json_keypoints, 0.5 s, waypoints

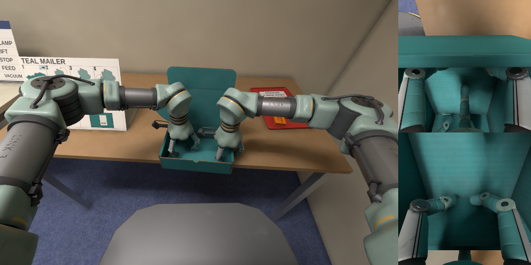R 468 -104 823, 0 -2 -100, 80 -60 1, 32, tips 0 -24 145, 20 8 143, -24 14 146. L 508 63 817, 0 -1 -100, 92 39 0, 61, tips 0 38 147, 31 -20 146, -35 -20 147. Base. Head -1 47. Camera 103 0 1340, 68 -1 -73, -1 -100 0
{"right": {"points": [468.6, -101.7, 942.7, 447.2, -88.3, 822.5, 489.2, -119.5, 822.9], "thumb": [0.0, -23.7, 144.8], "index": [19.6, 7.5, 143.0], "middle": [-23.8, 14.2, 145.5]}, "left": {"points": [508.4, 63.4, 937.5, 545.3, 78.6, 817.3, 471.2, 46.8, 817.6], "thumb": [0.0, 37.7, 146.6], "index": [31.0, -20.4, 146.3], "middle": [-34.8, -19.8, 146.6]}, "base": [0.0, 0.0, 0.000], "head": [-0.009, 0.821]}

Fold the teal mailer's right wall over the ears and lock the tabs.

{"right": {"points": [469.6, -107.3, 940.1, 460.1, -109.6, 820.0, 476.1, -121.5, 820.7], "thumb": [0.0, -6.5, 138.4], "index": [2.6, 1.2, 136.1], "middle": [-2.0, 1.6, 135.3]}, "left": {"points": [507.5, 63.6, 926.7, 545.8, 80.9, 806.9, 469.5, 47.6, 806.6], "thumb": [0.0, 38.1, 147.0], "index": [34.3, -22.9, 148.2], "middle": [-34.7, -17.2, 147.8]}}
